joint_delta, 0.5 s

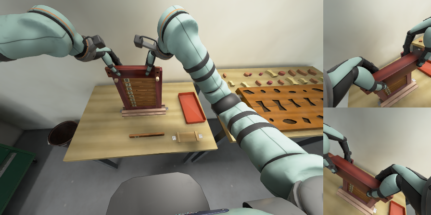R joints 72 21 -24 106 88 -134 118, 524 1 1093, 0 39 -92, 100 -3 -1, 24, tips 14 19 107, 17 56 107, 4 56 107. L joints 105 72 -79 114 97 -63 96, 527 111 1095, -2 -39 -92, -100 4 0, 24, tips 12 -20 106, 17 -57 107, 3 -57 108. Torso joints 228. Base. Camera 147 -8 1344, 60 -8 -80, -11 -99 2

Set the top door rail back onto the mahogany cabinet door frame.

R525471531330367651296485t502531491i500486496m501486494 L473412509321524523377485t501473492i500514497m501512496 B500500500
